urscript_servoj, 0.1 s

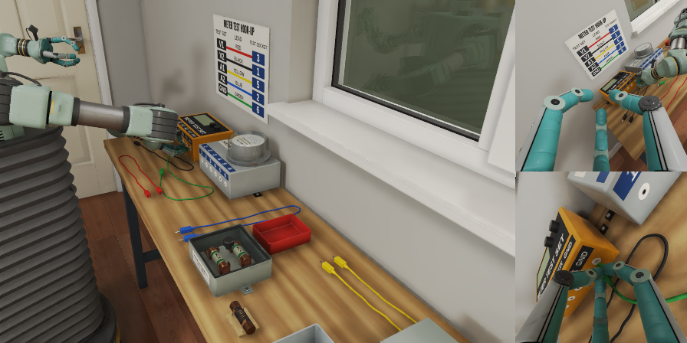R joints 72 27 -101 110 53 -118 -32, 589 -144 810, 80 -25 -55, -53 16 -83, 4, tips 0 -5 142, 12 5 145, -11 5 145. L joints 12 66 11 136 -101 48 -104, 441 234 1106, 67 -73 -14, -74 -67 0, 28, tips 0 22 147, 19 -11 146, -19 -11 146. Torso joints 298. Base. Camera -245 -1243 1397, 67 59 -45, 66 -75 0
servoj([1.2509, 0.4656, -1.7682, 1.9285, 0.9267, -2.0617, -0.5547]) # right
rq_move(249) # right
set_thumb([0.000, -0.005, 0.142]) # right
set_index([0.012, 0.005, 0.145]) # right
set_middle([-0.011, 0.005, 0.145]) # right
servoj([0.2133, 1.1550, 0.1956, 2.3780, -1.7600, 0.8441, -1.8182]) # left
rq_move(204) # left
set_thumb([0.000, 0.022, 0.147]) # left
set_index([0.019, -0.011, 0.146]) # left
set_middle([-0.019, -0.011, 0.146]) # left
set_torso([0.298])
set_base([0.000, 0.000, 0.0000])

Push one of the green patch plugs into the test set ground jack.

servoj([1.2550, 0.4685, -1.7688, 1.9238, 0.9215, -2.0519, -0.5622]) # right
set_thumb([0.000, 0.000, 0.139]) # right
set_index([-0.014, -0.001, 0.129]) # right
set_middle([0.014, -0.002, 0.129]) # right
servoj([0.2148, 1.1551, 0.1938, 2.3777, -1.7605, 0.8440, -1.8178]) # left
set_index([0.020, -0.011, 0.147]) # left
set_middle([-0.019, -0.011, 0.147]) # left
set_base([0.000, 0.000, 0.0003])
